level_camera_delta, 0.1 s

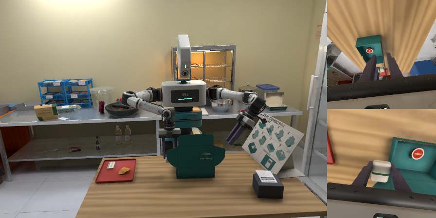R 17 653 1249, 0 99 -16, 100 0 0, 56. L 352 538 1186, -55 84 0, 0 0 -100, 33. Base. Camera 768, -1 27 96, 100 3 0

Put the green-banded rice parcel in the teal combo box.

R562507499500500499497 L500500500500500500500 B500500500
